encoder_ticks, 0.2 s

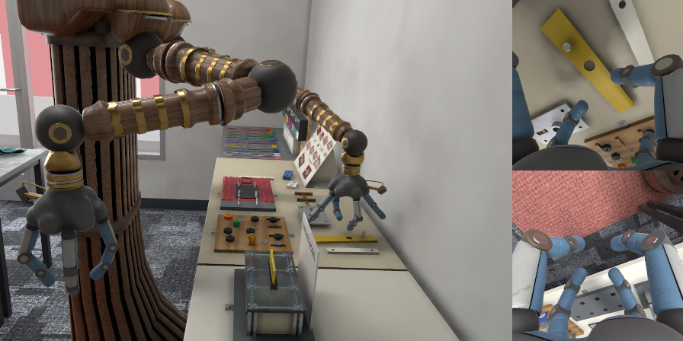R joints 37 87 103 122 100 81 0, 48 -721 199, 0 0 -100, 94 34 0, 60, tips 0 -40 179, 40 0 179, 0 40 179, -40 0 179. L joints 3 76 -102 64 -98 73 -11, 726 -119 65, 0 0 -100, 24 -97 0, 55, tips 0 39 171, 145 0 158, 0 -36 167, -141 0 162. Torso joints 463. Base. Camera 349 -1459 644, 5 96 -29, 100 -3 5
2471,3034,3219,3437,3186,2971,2042,60,0,-40,179,40,0,179,0,40,179,-40,0,179,2077,2916,883,2780,937,2880,1918,55,0,39,171,145,0,158,0,-36,167,-141,0,162,463,0,0,2048

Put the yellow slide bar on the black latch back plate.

2471,3034,3220,3437,3186,2971,2042,60,0,-39,179,40,0,179,0,40,179,-40,0,179,2074,2914,879,2774,938,2876,1848,46,0,37,168,146,0,157,0,-37,167,-146,0,158,463,0,0,2048
